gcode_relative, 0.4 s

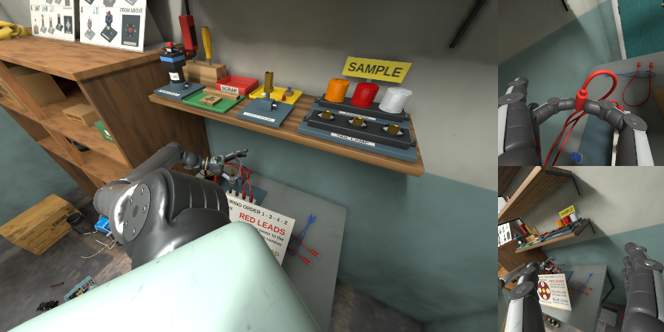R 407 -221 576, 51 86 -7, 80 -50 -34, 126, tips 0 -75 145, 23 74 147, 0 74 147, -23 74 147. L 345 598 244, 86 -46 -24, -51 -69 -51, 9, tips 0 12 128, 23 -84 143, 0 -15 131, -23 -76 145. Base. Head 61 43. Camera 91 73 811, 35 64 -68, 88 -48 0

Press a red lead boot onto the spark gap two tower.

T1 G91 G1 X-0.3 Y-0.1 Z0.1
T2 G91 G1 X-31.8 Y-1.9 Z-52.6 A-16.7 B12.6 C3.7 S0.0
T2 M100 (index) 0.0 4.6 2.3
